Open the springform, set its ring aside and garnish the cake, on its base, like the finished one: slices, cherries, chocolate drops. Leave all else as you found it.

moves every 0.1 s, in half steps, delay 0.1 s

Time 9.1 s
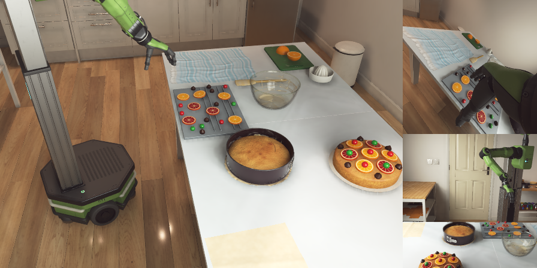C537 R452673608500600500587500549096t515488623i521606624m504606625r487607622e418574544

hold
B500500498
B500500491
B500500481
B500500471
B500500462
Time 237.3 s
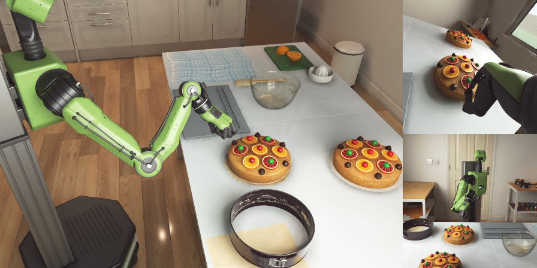C537 R519701513514599510584494445009t517528607i518561608m506544567r490541559e451702481

R525500449507536496500
R523500448507534496500
R523502450507534496500
R523508450506532493500
R521520456506530493500
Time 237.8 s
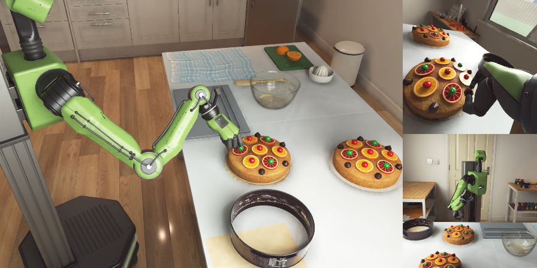C537 R526701500521597512563496422009t517528607i518561608m506544567r490541559e453698475

R514540468505522495500
R509556482505514497500
R504554493
R500540498
R498520500
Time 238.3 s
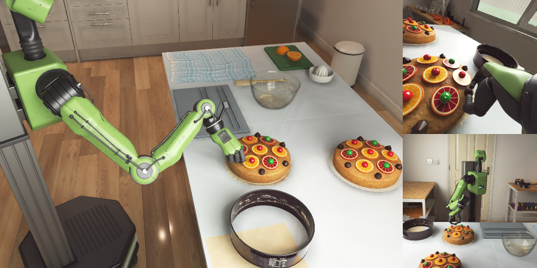C537 R528713495524596512553497416009t517528607i518561608m506544567r490541559e449701471

hold
R500500502
hold
hold
hold
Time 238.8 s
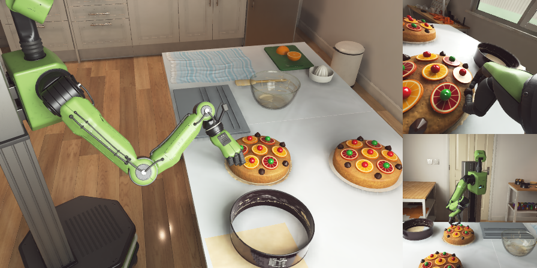C537 R528714495525596512554497416009t517528607i518561608m506544567r490541559e449701471

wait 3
Ri500498499
R500498502t500501500i500499500
R500496502t500498500i500502500
R500490502t500497500i500503500
R500476500498496500500t500495501i500504500
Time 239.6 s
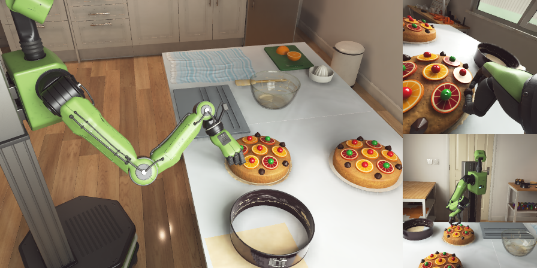C537 R528713496524596513554497416012t517527607i518562608m506544567r490541559e449701471

R500456500494492499500t499490501i498513499m500499503r500499503
R498430500490486499500t498491500i498515499m500499505r500499505
R494414500486480499500i498511499m500500505r500499505
R486422499482474498500t500498499m500500504
R480440497478472499500m500500503r500500502
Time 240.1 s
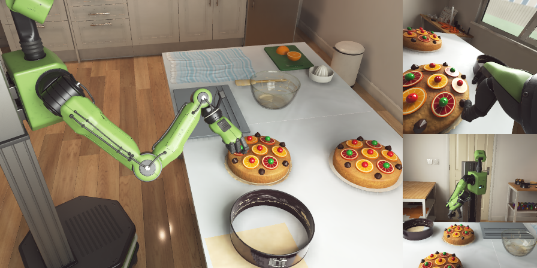C537 R527696495525597506565488425029t515517607i516577607m506544572r490540564e454696471

R476456496476472498500
R474466498474472498500
R472472495474472498500
R474472496474474498500
R474470498474474498500
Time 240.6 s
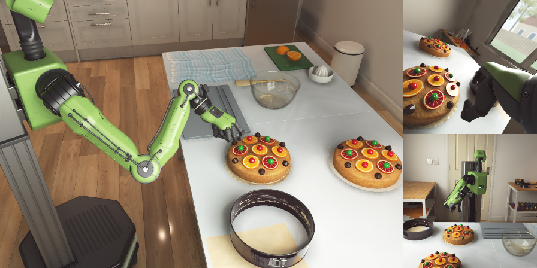C537 R520687493527596490580472448029t516516607i516578607m506543574r490540566e453694464

R474470498472474497500
R474472498472476497500
R474472498472476497500
R474472498471478499500
R472472497469478499500
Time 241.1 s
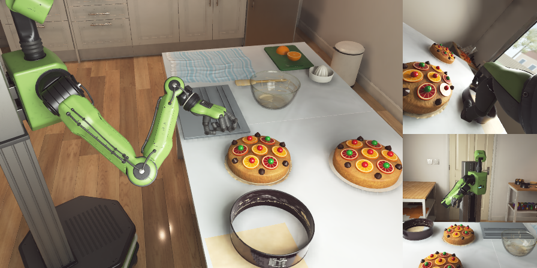C537 R514679492534590473588460476029t516516607i516578607m506543574r490540566e451691459

R474472498469478498500
R474474498470478497500
R476476498470480497500
R478478497472482497500
R482482498478486499500
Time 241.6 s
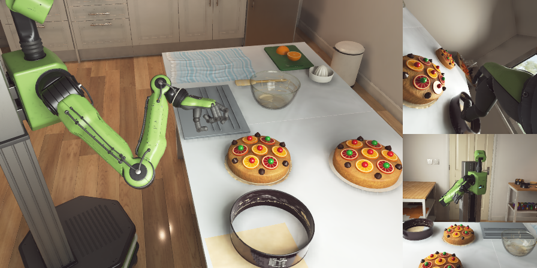C537 R508672490543579457589454504029t516516607i516578607m506543574r490540566e450688453

R488488499484490498500
R494492500
R498494500
hold
hold
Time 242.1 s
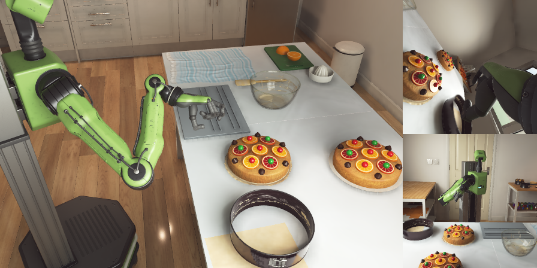C537 R506670490545576453588454511029t516516607i516578607m506543574r490540566e450686451

hold
hold
hold
hold
hold
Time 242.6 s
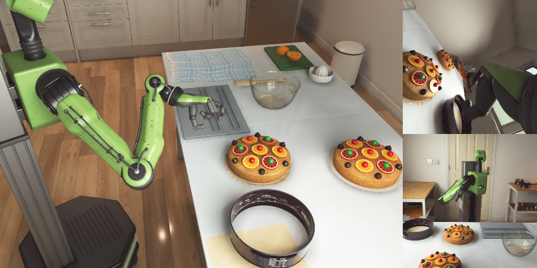C537 R506670490545576453588454511029t516516607i516578607m506543574r490540566e450686451

hold
hold
hold
hold
hold
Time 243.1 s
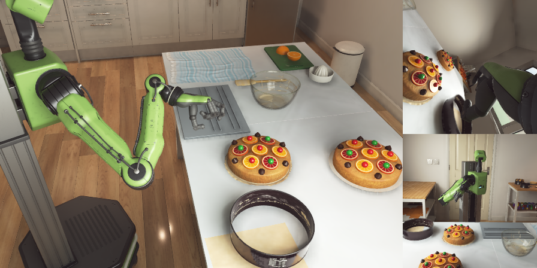C537 R506670490545576453588454511029t516516607i516578607m506543574r490540566e450686451

done
